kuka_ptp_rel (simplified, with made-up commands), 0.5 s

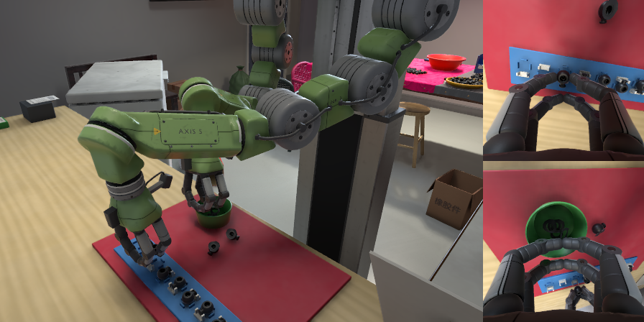R joints -18 -35 63 86 145 125 69, 415 -48 54, 16 22 -96, 2 97 22, 0, tips 18 -7 130, 18 5 130, -18 6 131, -18 -6 130. L joints -21 36 25 38 52 -132 -12, 589 -10 58, -11 -1 -99, -14 99 0, 15, tips 18 15 146, 18 -16 147, -18 -5 143, -18 7 143. Torso joints 692. Base. Camera 808 474 508, -62 -64 -45, -72 70 0

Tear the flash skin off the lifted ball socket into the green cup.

R: PTP_REL {A1 0.01, A2 0.06, A3 -0.01, A4 -0.06, A5 0.01, A6 0.00, A7 -0.01}
R: GRIP(6.9)
R: SET_thumb({thumb_x -0.2, thumb_y -15.0, thumb_z 6.2})
R: SET_index({index_x 0.0, index_y 21.2, index_z 8.5})
R: SET_middle({middle_x 0.0, middle_y 21.7, middle_z 9.7})
R: SET_ring({ring_x 0.0, ring_y -21.2, ring_z 8.7})
L: PTP_REL {A1 -0.52, A2 -2.80, A3 -1.97, A4 4.32, A5 -4.96, A6 5.13, A7 -6.02}
L: GRIP(0.2)
L: SET_thumb({thumb_x 0.0, thumb_y 2.4, thumb_z 1.4})
L: SET_index({index_x 0.0, index_y -3.0, index_z 0.8})
L: SET_middle({middle_x 0.0, middle_y -2.9, middle_z 1.7})
L: SET_ring({ring_x 0.0, ring_y 3.0, ring_z 1.7})
